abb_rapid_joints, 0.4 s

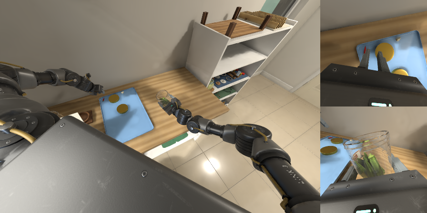R joints 60 -2 -113 69 23 -17 -130, 572 219 142, 52 83 -22, 83 -42 37, 82. L joints 79 85 -114 86 -28 -11 -66, 447 706 113, 45 20 -87, 42 -91 1, 22. Torso joints 884. Base. Head 26 53. Camera 117 33 721, 54 26 -80, 43 -90 0
T_ROB_R: MoveAbsJ [60.1,-1.8,-113.0,69.0,23.4,-16.7,-130.0], vmax, fine, tool0;
T_ROB_R: g_MoveTo 81.6;
T_ROB_L: MoveAbsJ [78.9,85.2,-113.7,86.2,-28.3,-11.3,-65.6], vmax, fine, tool0;
T_ROB_L: g_MoveTo 22.2;
Set_torso [883.8];
Set_base [0.0,0.0,0.0];
Set_head [25.7,53.5];

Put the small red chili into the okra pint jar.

T_ROB_R: MoveAbsJ [60.1,-1.6,-112.9,69.3,23.6,-16.6,-129.8], vmax, fine, tool0;
T_ROB_R: g_MoveTo 70.1;
T_ROB_L: MoveAbsJ [74.1,80.4,-122.2,78.7,-16.7,-10.4,-59.1], vmax, fine, tool0;
